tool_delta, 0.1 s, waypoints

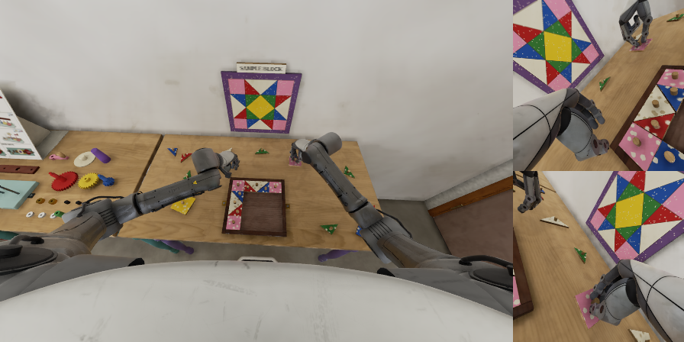R 197 680 508, 1 100 0, -48 0 88, 4, tips 17 40 134, 26 61 136, 7 59 135, -11 45 63. L -117 683 441, 0 100 0, -43 0 -90, 27, tips 15 -29 134, 26 -73 135, 7 -73 135, -10 -43 71. Base. Head 2 57. Camera 1557, 0 84 54, 100 0 0

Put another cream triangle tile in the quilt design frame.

R578436501500501502496t501507498i499497498m500498499r500500500 L453456502500500482501t500501501i500500501m500500500r500500500 B500500499 E499500
